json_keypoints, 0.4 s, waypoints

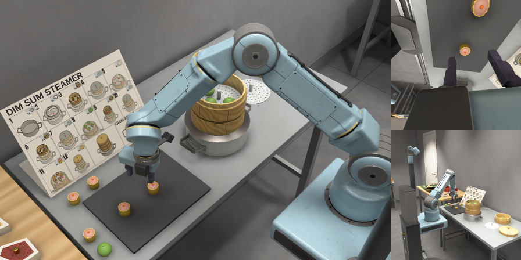R 500 355 141, 0 0 -100, 92 38 0, 55. Base. Camera -119 817 1085, 49 -51 -70, -72 -70 1
{"arm": {"points": [499.7, 355.1, 260.6, 465.1, 340.6, 140.7, 534.1, 369.2, 140.6]}, "base": [0.0, 0.0, 0.000]}

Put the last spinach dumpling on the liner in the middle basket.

{"arm": {"points": [478.5, 496.8, 182.0, 449.2, 474.7, 61.8, 508.5, 520.1, 62.2]}, "base": [0.0, 0.2, 0.000]}
